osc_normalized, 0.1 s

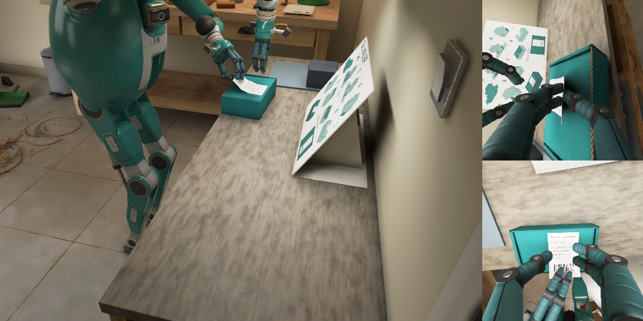R 516 -30 957, -2 1 -100, -7 -100 -1, 30, tips 0 -24 145, 12 23 147, -12 23 147. L 432 -21 903, 65 -53 -54, -62 4 -79, 0, tips 0 7 144, 12 -4 146, -12 -5 146. Base. Camera 721 -1191 1383, -18 80 -57, 97 24 2

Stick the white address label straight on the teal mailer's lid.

[0.002, -0.001, -0.092, 0.000, 0.000, 0.000, 0.53, 0.000, 0.000, 0.000, 0.000, 0.000, 0.000, 0.000, 0.000, 0.000, 0.000, 0.000, 0.000, 0.000, 0.000, 0.000, 0.99, 0.000, 0.000, 0.000, 0.000, 0.000, 0.000, 0.000, 0.006, -0.006, 0.000, 0.000, 0.000]
